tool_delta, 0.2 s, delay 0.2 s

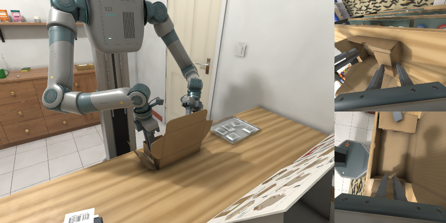R -55 499 639, 15 98 9, 55 -1 -84, 18. L 125 492 765, -13 70 -70, 69 57 45, 42. Base. Camera 567, 1 45 89, 100 -2 0

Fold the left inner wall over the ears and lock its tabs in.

R497497508501499500501 L506504510461482526492 B500500500
